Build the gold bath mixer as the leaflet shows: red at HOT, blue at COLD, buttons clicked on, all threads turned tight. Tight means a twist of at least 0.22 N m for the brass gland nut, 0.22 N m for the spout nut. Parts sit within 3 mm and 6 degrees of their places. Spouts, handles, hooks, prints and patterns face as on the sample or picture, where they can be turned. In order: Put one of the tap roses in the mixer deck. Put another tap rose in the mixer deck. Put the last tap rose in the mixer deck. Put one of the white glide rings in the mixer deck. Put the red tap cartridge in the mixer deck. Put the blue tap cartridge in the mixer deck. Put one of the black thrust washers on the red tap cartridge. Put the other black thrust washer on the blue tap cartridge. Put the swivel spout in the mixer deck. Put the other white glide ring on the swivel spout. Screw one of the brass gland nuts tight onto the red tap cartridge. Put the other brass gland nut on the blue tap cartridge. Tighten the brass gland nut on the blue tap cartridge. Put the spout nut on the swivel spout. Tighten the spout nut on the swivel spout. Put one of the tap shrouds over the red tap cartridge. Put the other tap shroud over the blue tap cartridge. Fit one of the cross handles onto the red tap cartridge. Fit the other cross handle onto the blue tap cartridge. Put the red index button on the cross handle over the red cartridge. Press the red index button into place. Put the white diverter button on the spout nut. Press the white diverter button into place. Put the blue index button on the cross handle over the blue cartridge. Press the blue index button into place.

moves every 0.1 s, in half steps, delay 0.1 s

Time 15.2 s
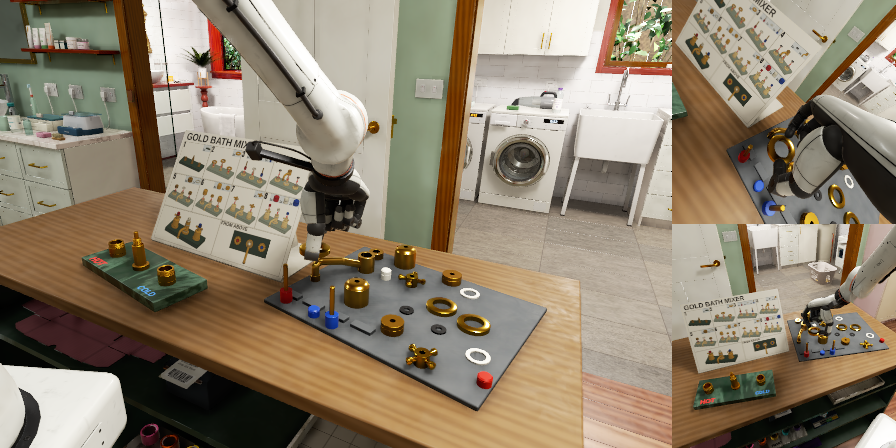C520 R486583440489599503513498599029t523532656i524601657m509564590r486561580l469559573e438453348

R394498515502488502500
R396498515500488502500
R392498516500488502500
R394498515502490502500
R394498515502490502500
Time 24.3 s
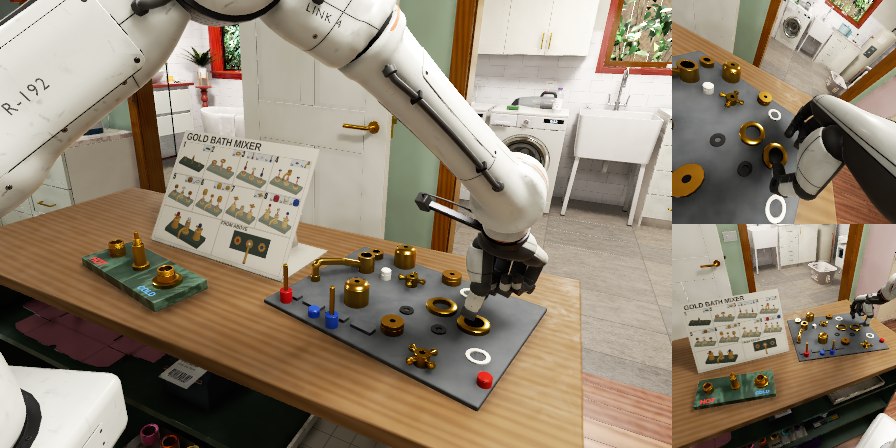C520 R564603418491599507557499582034t522528662i522605663m509562605r486557594l470555584e477481350

R498508502
hold
hold
hold
hold
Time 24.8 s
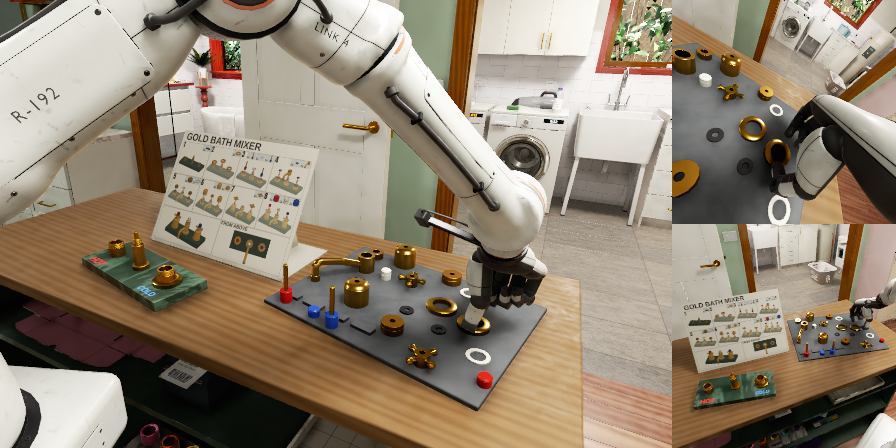C520 R564605419492599508557498582034t522528662i522605663m509562605r486557594l470555584e478481350

hold
R496498499
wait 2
R498496500
hold
R498500500
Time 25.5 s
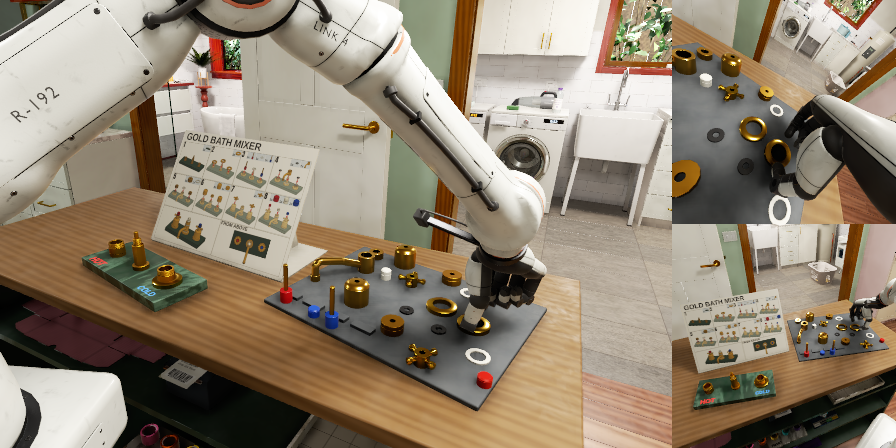C520 R564605419492599508557498582034t522528662i522605663m509562605r486557594l470555584e477481350

R497506497
R497508497
R498510498
R498510500
R498510500
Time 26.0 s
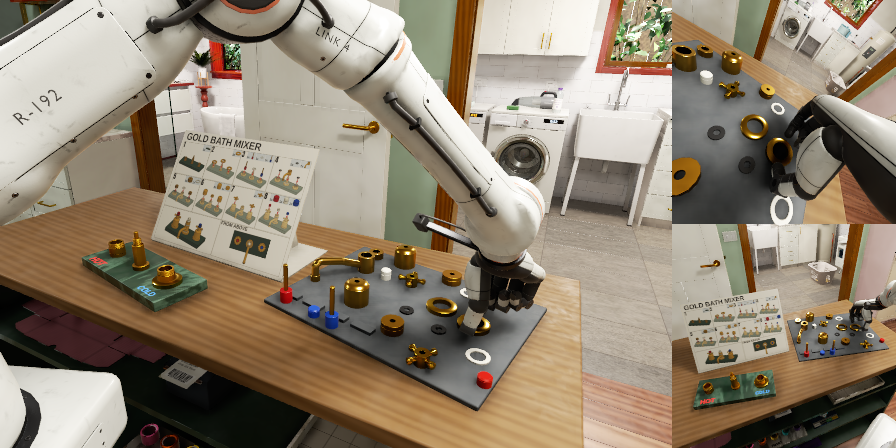C520 R564608419492599508557498582034t522528662i522605663m509562605r486557594l470555584e478483351

R498508500
R498508500
R498498500
hold
hold
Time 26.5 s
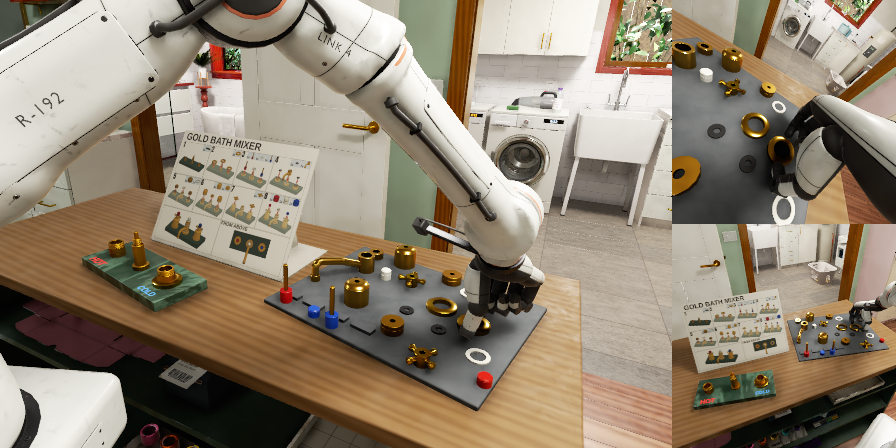C520 R564609419492599507557499582034t522528662i522605663m509562605r486557594l470555584e479483351

hold
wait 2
R498502498t501505493i501496493
R498504498t502505493
R498502500i501496495
Rt499498503i500501500
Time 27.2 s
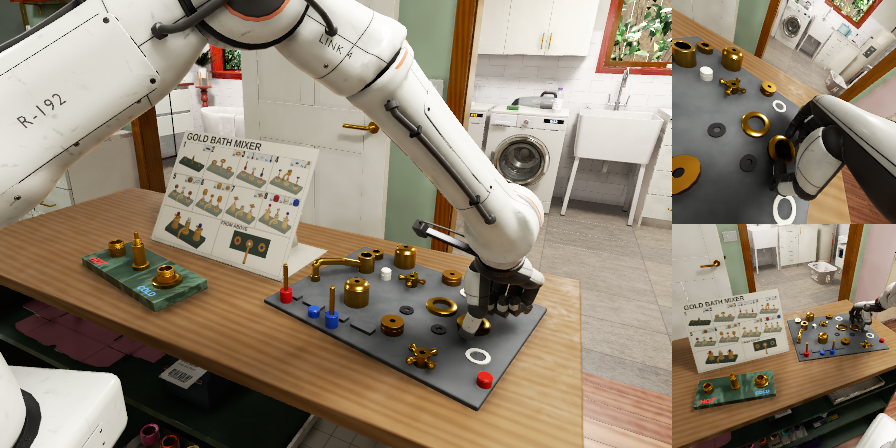C520 R564609418492599507557498582028t524532655i523601657m509562605r486557594l470555584e479483351

R498496500t499506502i501492498m500500498r500500498l500501499
R498494500t500511500i502489497m500500495r500500496l501501497
Rr500500496l501501496
Rt502511496i502489495m500500495r500500496l501500496
Rt502512495m500500496r500501496l500500497
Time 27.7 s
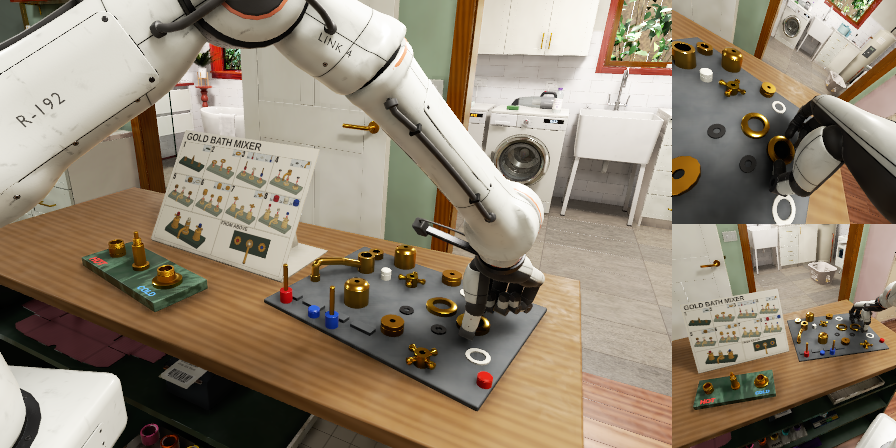C520 R564609419492599507557498582028t522532659i524600657m509562600r486557589l470556580e479483351

R498498500t501513495i501488495m500500496l500501497
Ri502488496m500501497r500501497
Rt501515495r499501498l500501498
R498496498i502487495m500500498r499502498
hold
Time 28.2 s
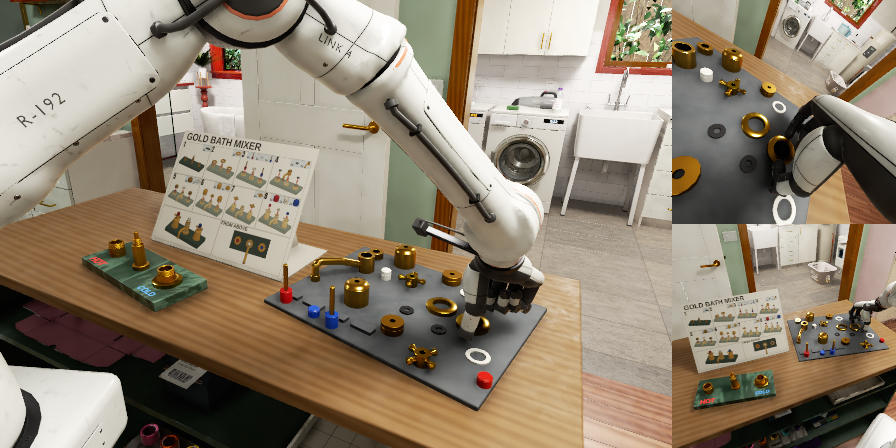C520 R564609419492599507557498582028t523531658i524600656m509563595r486559585l469558576e479483351

Rt501517495i502486495r500501498l501500499
R498496500
Rt501518494i502485494m500501499
hold
Rt502520491i503483493m500501498r500501499l500501499
hold
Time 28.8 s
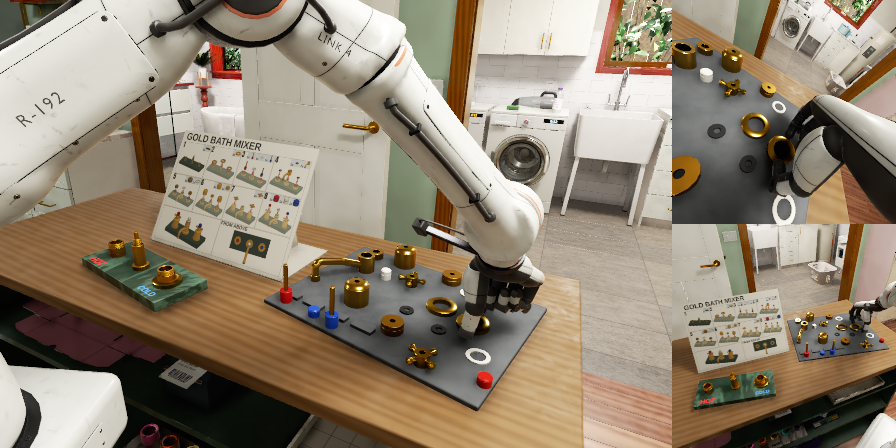C520 R564609419492599508557498582029t523531658i523600656m509563593r486559583l469558575e479483351

Rt502521491i503481493r500501498
hold
R498496500
Rt502523491i504479492m500500499l501500499
hold
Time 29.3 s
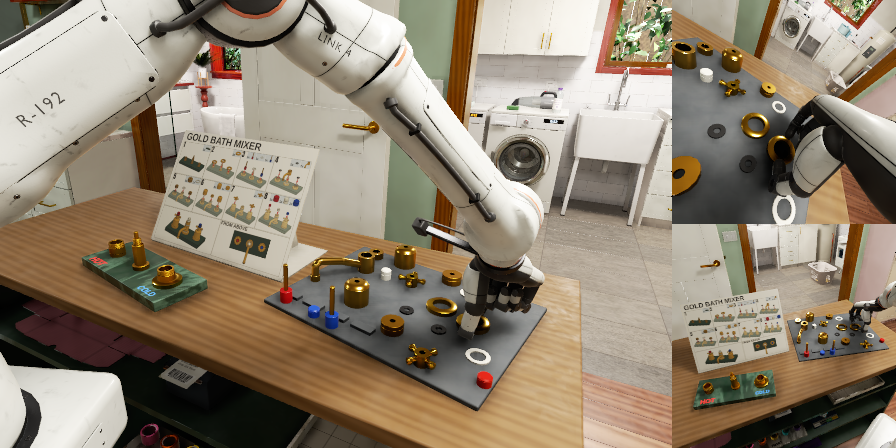C520 R564609419492599508557498582029t523532657i523600657m509564592r486560581l469559574e479483351

Rt502524491i504478491m500500498r499501498l500500499
hold
hold
R498496498
R498494498
R498492500
